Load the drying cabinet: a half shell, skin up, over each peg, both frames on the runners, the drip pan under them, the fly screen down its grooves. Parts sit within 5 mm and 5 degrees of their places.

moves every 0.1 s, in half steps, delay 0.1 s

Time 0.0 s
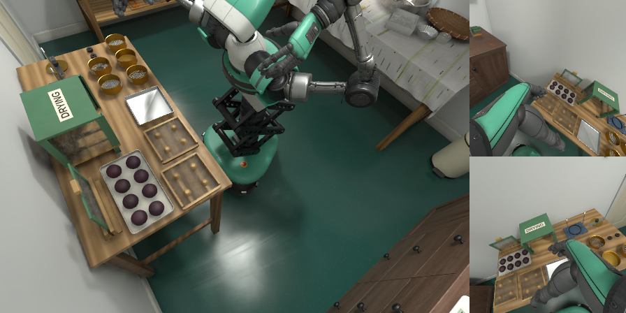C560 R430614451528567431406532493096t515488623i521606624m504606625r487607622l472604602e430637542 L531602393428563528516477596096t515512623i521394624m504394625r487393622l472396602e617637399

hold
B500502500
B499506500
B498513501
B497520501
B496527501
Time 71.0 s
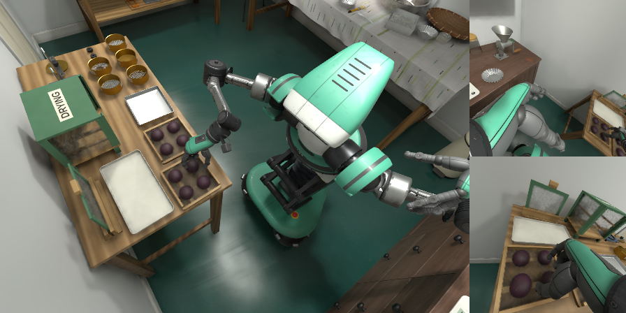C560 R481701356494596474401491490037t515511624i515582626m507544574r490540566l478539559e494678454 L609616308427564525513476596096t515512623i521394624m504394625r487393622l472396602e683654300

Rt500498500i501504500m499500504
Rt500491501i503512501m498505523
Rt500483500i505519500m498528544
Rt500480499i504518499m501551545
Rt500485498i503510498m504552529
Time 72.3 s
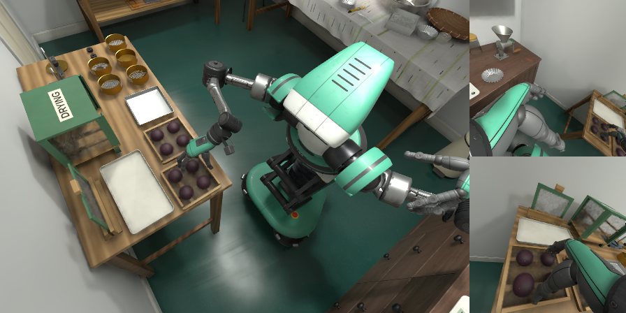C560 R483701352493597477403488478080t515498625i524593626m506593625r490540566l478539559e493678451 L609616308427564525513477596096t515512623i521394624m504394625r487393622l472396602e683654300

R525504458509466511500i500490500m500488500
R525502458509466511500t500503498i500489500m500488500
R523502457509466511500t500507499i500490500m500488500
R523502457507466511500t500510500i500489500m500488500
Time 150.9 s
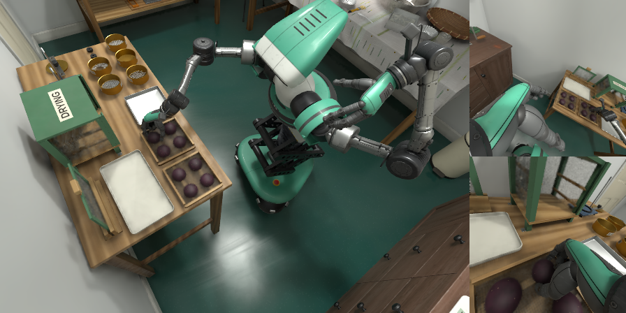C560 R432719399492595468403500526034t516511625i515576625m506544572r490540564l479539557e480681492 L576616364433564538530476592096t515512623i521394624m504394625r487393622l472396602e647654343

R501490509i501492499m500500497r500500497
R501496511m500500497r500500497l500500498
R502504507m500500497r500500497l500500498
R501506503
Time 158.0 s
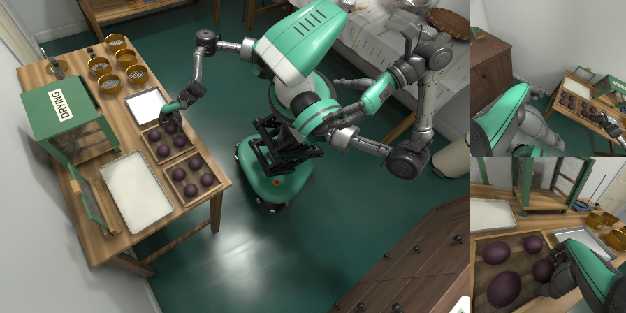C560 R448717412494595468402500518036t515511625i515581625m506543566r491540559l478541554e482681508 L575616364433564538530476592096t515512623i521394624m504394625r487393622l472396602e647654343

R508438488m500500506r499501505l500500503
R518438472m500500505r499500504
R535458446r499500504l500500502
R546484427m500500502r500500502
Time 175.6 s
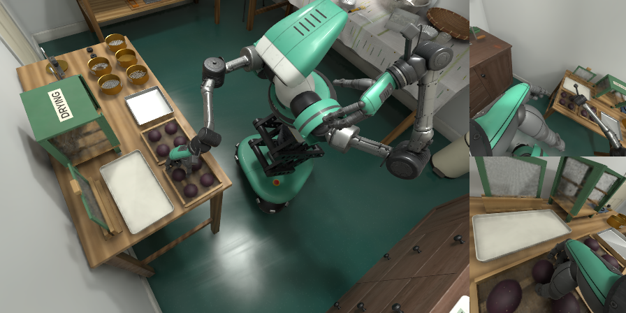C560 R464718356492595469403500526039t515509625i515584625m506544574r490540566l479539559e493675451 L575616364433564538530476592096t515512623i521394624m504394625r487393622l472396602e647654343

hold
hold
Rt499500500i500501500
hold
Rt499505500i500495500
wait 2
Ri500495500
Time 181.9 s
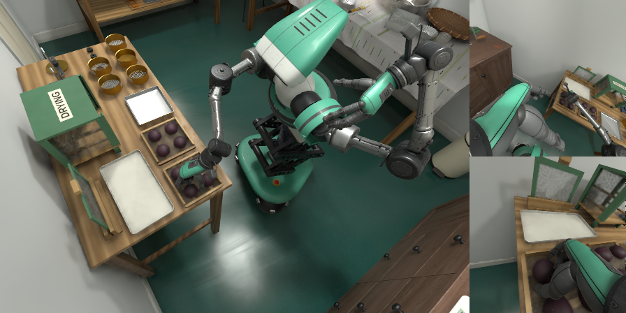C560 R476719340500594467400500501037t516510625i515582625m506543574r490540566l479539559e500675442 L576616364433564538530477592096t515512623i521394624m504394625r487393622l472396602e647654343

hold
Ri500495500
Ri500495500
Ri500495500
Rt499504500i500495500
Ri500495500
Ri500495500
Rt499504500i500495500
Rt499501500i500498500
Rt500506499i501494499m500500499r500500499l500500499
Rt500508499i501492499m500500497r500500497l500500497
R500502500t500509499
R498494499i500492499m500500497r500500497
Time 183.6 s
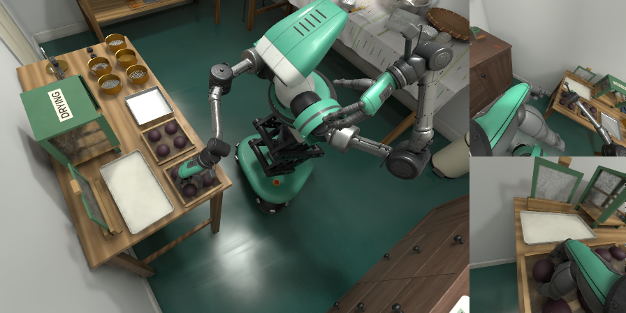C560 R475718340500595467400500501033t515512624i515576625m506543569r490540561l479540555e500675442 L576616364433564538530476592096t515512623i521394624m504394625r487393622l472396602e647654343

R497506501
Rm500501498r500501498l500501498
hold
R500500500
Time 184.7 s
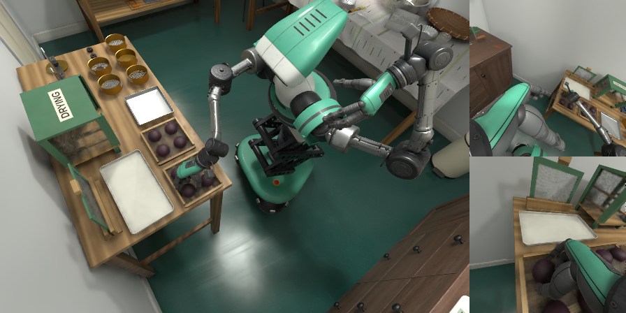C560 R474719340500594467400500501036t515510624i515578626m506544565r490541558l479542552e500675442 L575616364433564538530476592096t515512623i521394624m504394625r487393622l472396602e647654343

Rt500498500
Rt500499500
R500496500t500501500
R500476500
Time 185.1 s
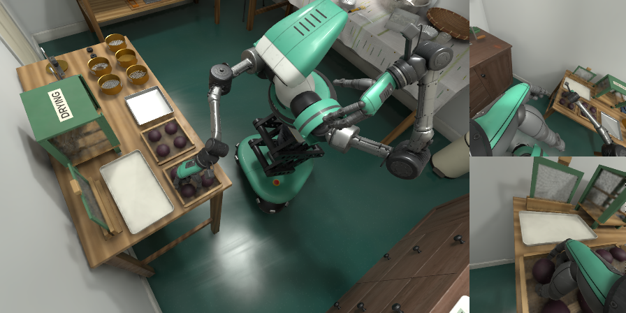C560 R474718340500594467400500501038t515510624i515580625m506544565r490541558l479542552e500675442 L575616364433564538530476592096t515512623i521394624m504394625r487393622l472396602e647654343

R504454501
R516438510500504500500i500502500m500500503r500500502l500499502
R533438520500512500500t500501500m500499505r500500503l500498504e500474506
R556460534500524500500m500500506r500500504l500499503
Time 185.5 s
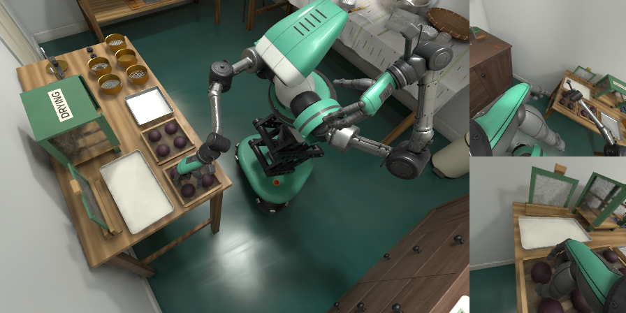C560 R478707343498594467400500506037t515510624i515582625m506544569r490541560l478540555e500670443 L575615364433564538530476592096t515512623i521394624m504394625r487393622l472396602e647654343

R576484545500532500500m500500505r500500504l500500503e501474504
R578500545502530501500m500500504l500500503e503474503
R561502538502526501500l500500502
R537502521r500500502l500500502
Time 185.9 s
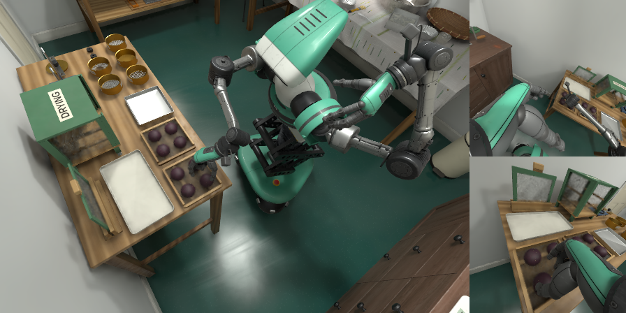C560 R491706351491594468403499525037t515511624i515582625m506543574r490541564l478540558e501666443 L576615364433564538530477592096t515512623i521394624m504394625r487393622l472396602e647654343

R516502510501506498500l500500501
hold
Rr500499501
Rl501499501
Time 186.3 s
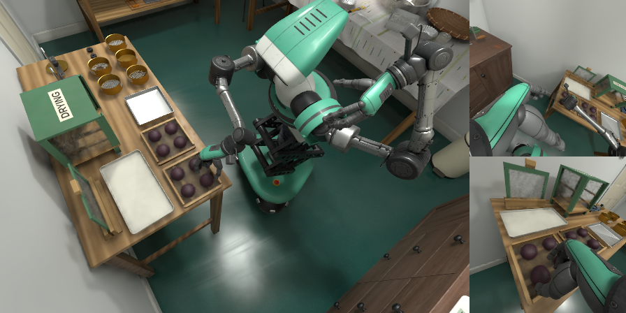C560 R492706351491594468403500526037t515511624i515582625m506543574r490541565l478540559e501666443 L575616364433564538530476592096t515512623i521394624m504394625r487393622l472396602e647654343

R500510500t500498500i501502500
R498528499
R496544499
R496548499i500501500
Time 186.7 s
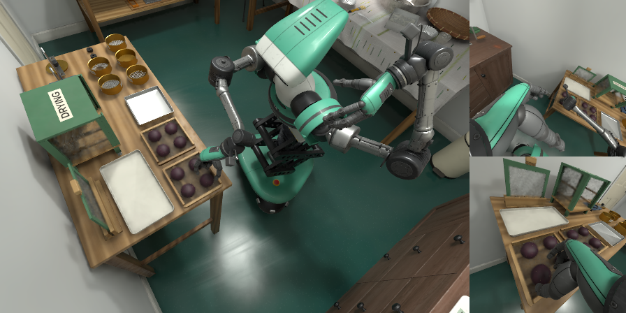C560 R491711351491594468403500526039t515509624i515584625m506543574r491540566l479539560e500668443 L576616364433564538530476592096t515512623i521394624m504394625r487393622l472396602e647654343

R498546499
R499540502
R499530502
hold
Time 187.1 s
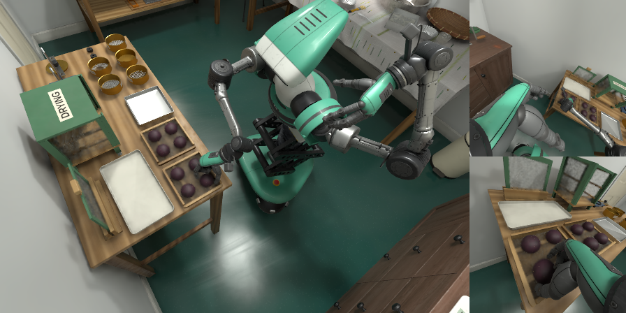C560 R491719351491594468403500526040t516509624i515584625m506543574r491540566l479539560e500672443 L576616364433564538530477592096t515512623i521394624m504394625r487393622l472396602e647654343

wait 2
Rt499503500i499497500
Rt499505500i499495500
hold
Ri500495500
hold
Rt499504500i500495500
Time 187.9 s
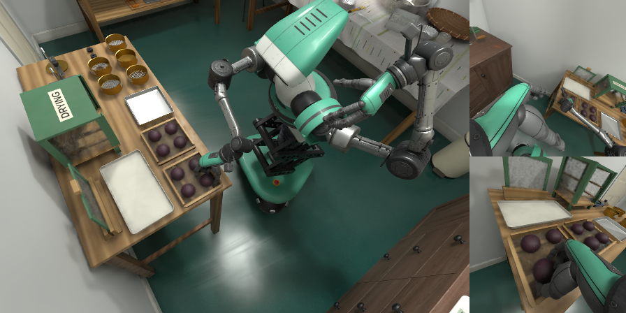C560 R491719351491594468403500526037t516511624i515582625m506543574r491540566l479539560e500672443 L576616364433564538530477592096t515512623i521394624m504394625r487393622l472396602e647654343

Rt499499500i500495500
Rt499499500
Ri500495500
R503506499
Ri500495500
hold
Ri500495500
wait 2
Ri500495500
Rt499502500i500498500
Rt499506500i500494499m500500499r500500499l500500499
Rt499508500i500492499m500500497r500500497l500500497
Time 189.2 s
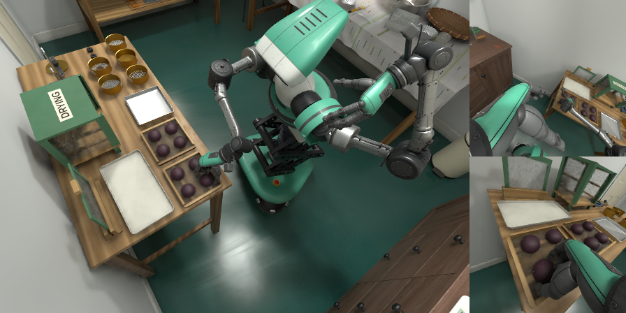C560 R491719351491594468403500526035t516511624i515579626m506544573r491540565l479539559e500672443 L576616364433564538530477592096t515512623i521394624m504394625r487393622l472396602e647654343

R501500498
R499492497t500508499i501492499m500500497r500500497
R494490498m500500497r500500497l501501498
R494492498
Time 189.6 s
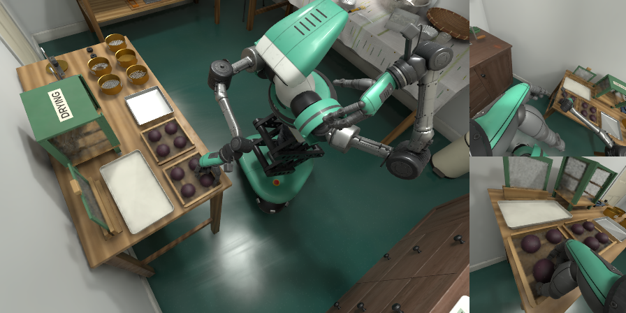C560 R490718351492594468403500526034t515512624i515578625m506544569r491540562l479540556e500671443 L575616364433564538530476592096t515512623i521394624m504394625r487393622l472396602e647654343

R496500499m500500497r500500497l500501498
R498506499
Rt501508500m500500497r499501498l500500498
hold
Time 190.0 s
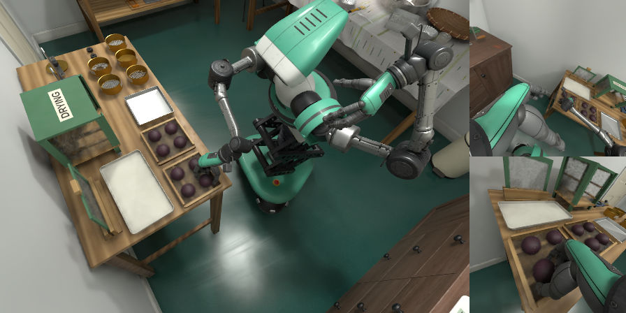C560 R490719351492594468403500526034t515512624i515578625m506544567r491540559l479540554e500672443 L576616364433564538530476592096t515512623i521394624m504394625r487393622l472396602e647654343

hold
Rt501506500i500495500m500501499r500501499l500501499
Rt500502500i500498500m500501500r501500500l500501500
Rt500499500i500501500m500500501l500500501
Rt500498500i500501500r500499501
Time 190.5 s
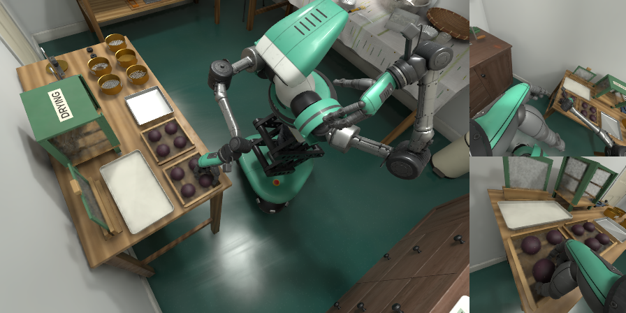C560 R490719351492594468403500526035t515511624i515579626m506544566r491541559l478541553e500671443 L576616364433564538530476592096t515512623i521394624m504394625r487393622l472396602e647654343

Rt500498500i500502500
hold
R502496501
R502478501t500501500i500502500m500500504r500500502l501499502
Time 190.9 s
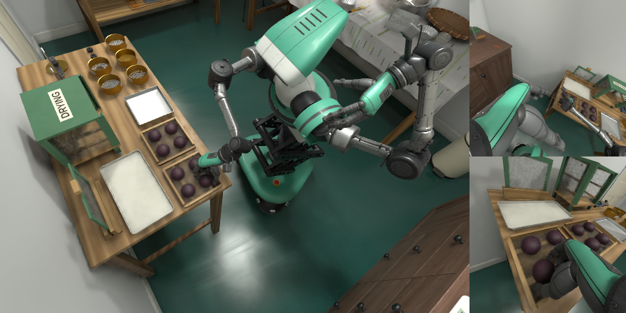C560 R490718351492594468403500526038t515510624i515580626m506544566r490540559l478540554e500671443 L576616364433564538530476592096t515512623i521394624m504394625r487393622l472396602e647654343

R499456502m500500506l501498503
R492440512500498500500m500500506
R482440528500496500500t500501500m500500504r500500502l500499502
R465460554500492500500r500500502l500500502
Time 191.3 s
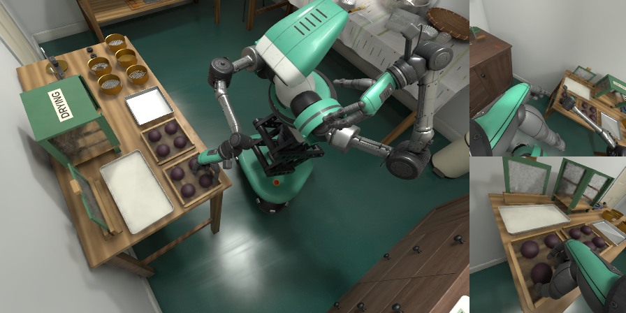C560 R488708353492594468403500525037t515510624i515582626m506544573r490540562l479538557e498666446 L576616364433564538530476592096t515512623i521394624m504394625r487393622l472396602e647654343

R452484574500490500500
R450500574500490500500m500500501r500500502
R460502560500492500500r500500502l500500501
R480502533
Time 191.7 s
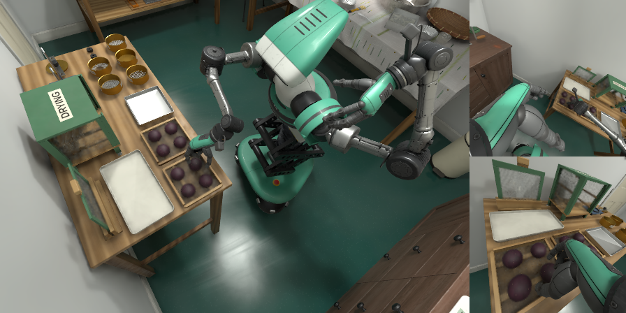C560 R479707366494594467402500518037t515511624i515582626m506544574r491540564l479539559e489665461 L575616364433564538530476592096t515512623i521394624m504394625r487393622l472396602e647654343

Rr500500502
R500500500
hold
hold
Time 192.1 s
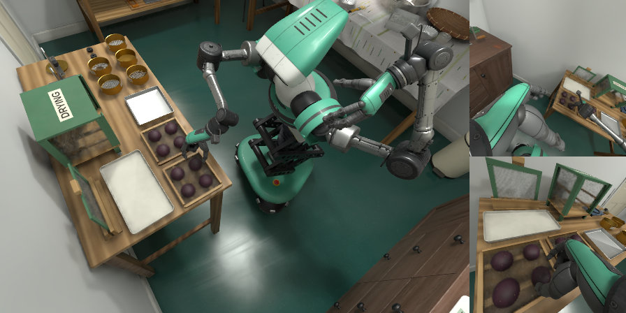C560 R478707368494594467402500518037t515511624i515582626m506544574r491540566l479539559e488665463 L576616364433564538530476592096t515512623i521394624m504394625r487393622l472396602e647654343

R501516503t500498500i500502500
R501536504
R499548504i500502500
R499546502
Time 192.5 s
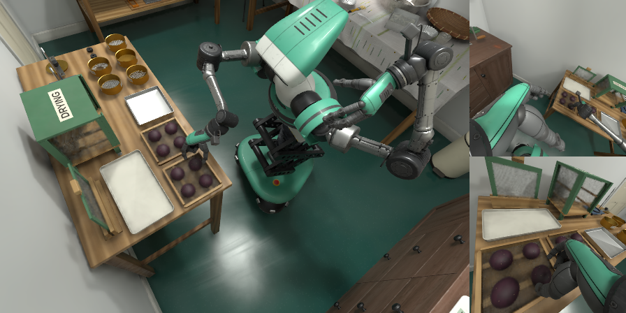C560 R478713368494594468402500518039t515509624i515584626m506544574r491540566l479539559e487668463 L576616364433564538530476592096t515512623i521394624m504394625r487393622l472396602e647654343

R500542500
R500536500
R500522500
hold
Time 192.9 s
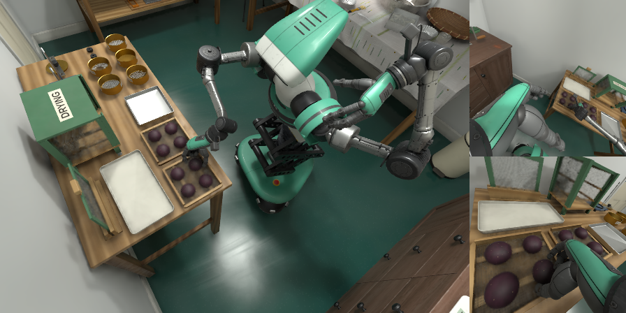C560 R478719368494594467402500518040t515509624i515584626m506544574r491540566l479539559e487671463 L576616364433564538530477592096t515512623i521394624m504394625r487393622l472396602e647654343

hold
R500506500t499500500
hold
Rt499505500i499495500
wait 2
Ri500495500
hold
Rt499500500i500495500
Ri500495500
Ri500495500
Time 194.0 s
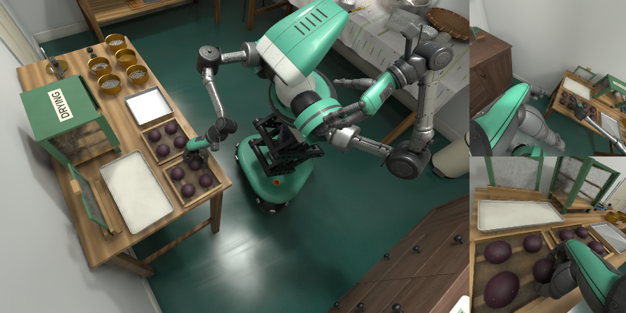C560 R478719369493594467402499518036t515510624i515578626m506544574r491540566l479539559e487671463 L576616364433564538530477592096t515512623i521394624m504394625r487393622l472396602e647654343

hold
Ri500495500
Ri500495500
Ri500495500
Ri500494500
hold
Ri500494500
Ri500493499
hold
Ri500496499
Rt500505500i501495499m500500499r500501499
Rt500508500i501492499m500500497r500500497l501501498
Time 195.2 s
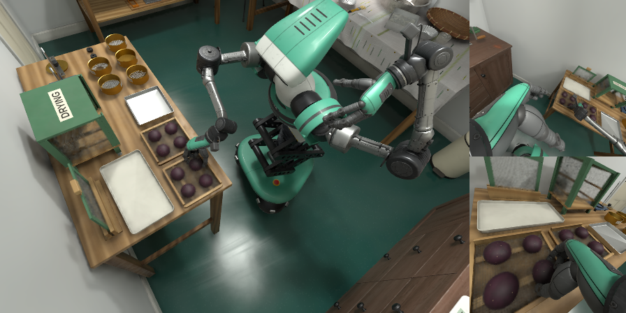C560 R478719369494594467402500518035t516510624i515575625m506544574r491540566l479539559e487671463 L576616364433564538530477592096t515512623i521394624m504394625r487393622l472396602e647654343

R502502501
R500496500m500500497r500500497l501501497
R500492500m500500497r500500497
R499490497
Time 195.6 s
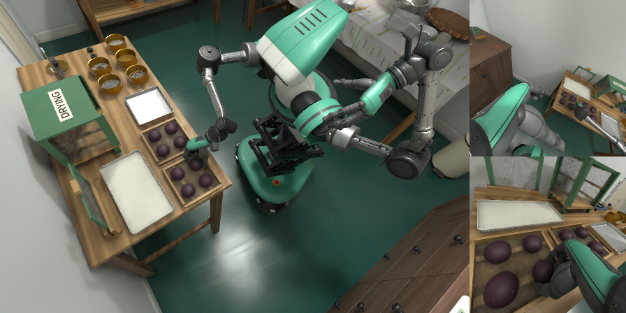C560 R478718368494594468402500518034t515510625i515575625m506544570r491540562l479540556e487671463 L575616364433564538530476592096t515512623i521394624m504394625r487393622l472396602e647654343

R498496499t500508499m500500497r499500497l500500498
R498504499
Rm500500497r500501497l500500498
R500504500
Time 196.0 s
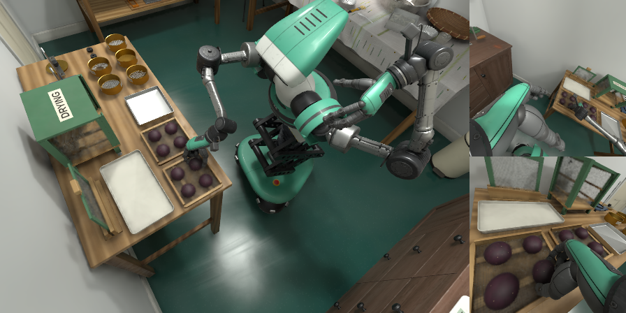C560 R478719368494594468402500518034t515511624i515575625m506544567r490540559l479540554e487671463 L576616364433564538530477592096t515512623i521394624m504394625r487393622l472396602e647654343

Rm500501498l500501498
hold
Rm500501499r499501499
R500498500
R500496500
R500492500
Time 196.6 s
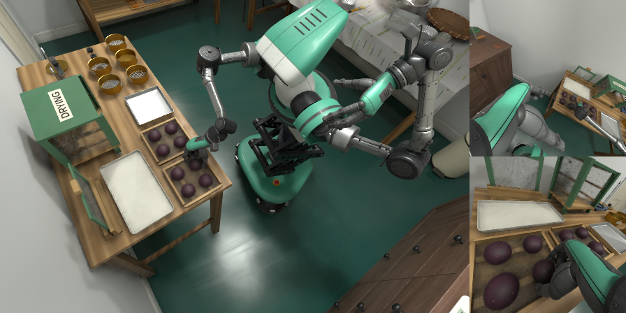C560 R478718368494594468402500518034t515511624i515575625m506545565r490541558l478541552e487671463 L575616364433564538530476592096t515512623i521394624m504394625r487393622l472396602e647654343

R498494499
hold
R498502499
R499506502
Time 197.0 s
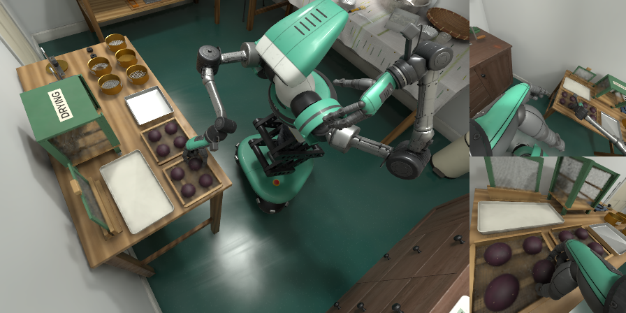C560 R478718368494594468402500518034t515511624i515575625m506545565r490541558l478541552e487670463 L576616364433564538530476592096t515512623i521394624m504394625r487393622l472396602e647654343

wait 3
Rt501506500i501494499r500501500
R500500500t500502500i500498500
Rt500499500i500501500r500499500
Rt500499500r500499500
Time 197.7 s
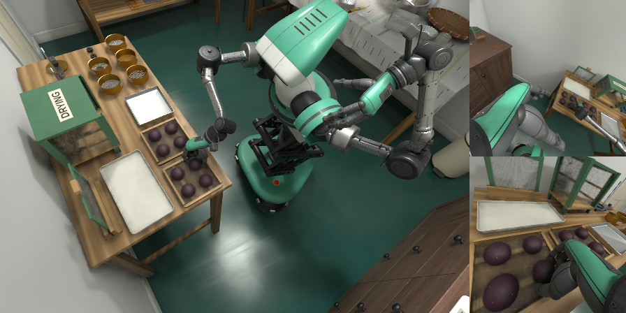C560 R477719368494594468402500518035t515510624i515576626m506545565r490542558l478541552e487671463 L575616364433564538530476592096t515512623i521394624m504394625r487393622l472396602e647654343

Rt500498500i500502500
Rt500498500i500502500
Rt500497500i500503500
Rt500499500i500505500m500499503r500500502l500500502
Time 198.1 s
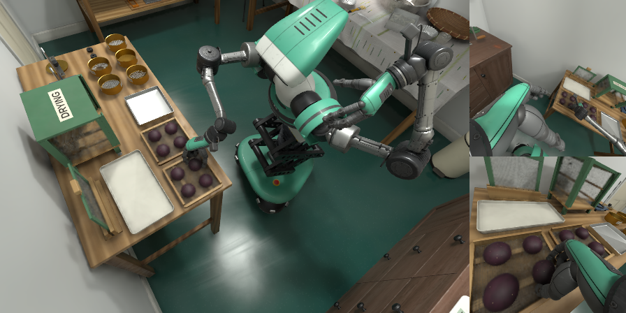C560 R477719368494594468402500518039t515508624i515578626m506545565r490541558l478541552e487671463 L575616364433564538530476592096t515512623i521394624m504394625r487393622l472396602e647654343

R500494500t500502500m500499505r500498503l500499504
R500476500t500504500m500499507r500499506l500499503e500496500
R499452502502498501500m500500506l501498503e501486503
R496436511504494501500m500500504l501499503
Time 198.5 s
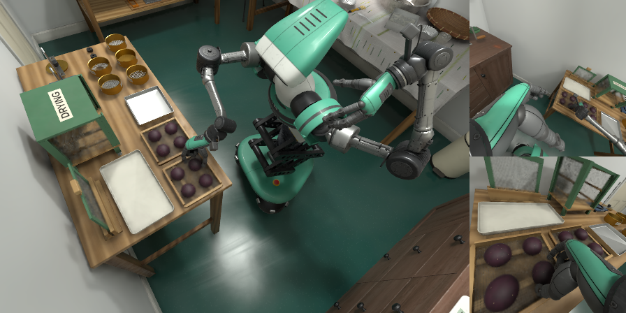C560 R477713368494595468401499517038t515510624i515582626m506544572r490540563l479539556e487670463 L575616364433564538530476592096t515512623i521394624m504394625r487393622l472396602e647654343

R492430523505488504500r500500502
R488446542508478507500t500501500m500500501r500500502
R483462556511470510500l500500502
R481476557511470512500
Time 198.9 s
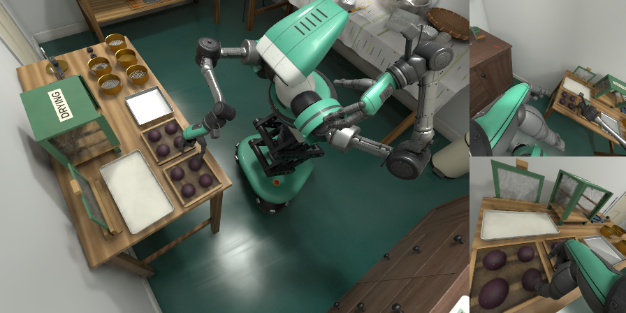C560 R474703377493596473400493501037t515511624i515582626m506544574r490540565l479539559e485664472 L575616364433564538530476592096t515512623i521394624m504394625r487393622l472396602e647654343

R483482549509474510500
R492490529506484506500
hold
hold
